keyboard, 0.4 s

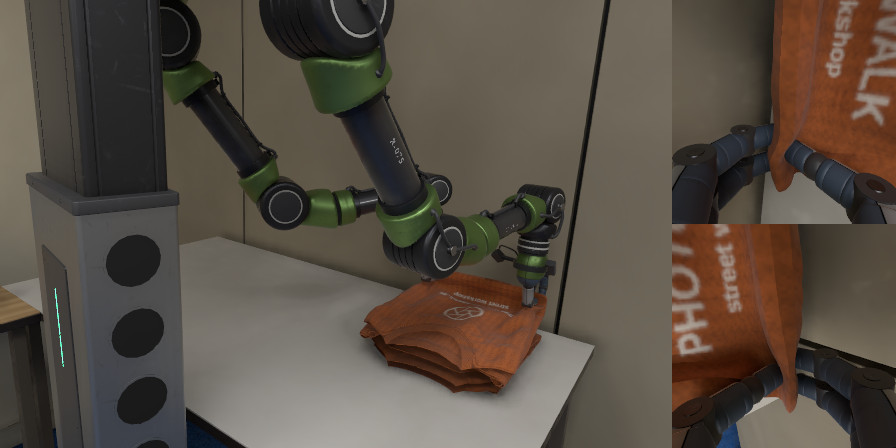R 457 395 1000, 34 82 46, 48 -58 66, 3, tips 0 -8 142, 12 11 145, -12 12 145. L 266 396 1140, 34 81 47, -48 58 -66, 2, tips 0 8 141, 12 -11 145, -12 -11 145. Base. Camera 510, 1 24 97, 100 -4 0

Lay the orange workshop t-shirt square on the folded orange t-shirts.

R> d9 f11 w10 k3 j2 x3 L> d8 f11 w10 k3 j2 x2
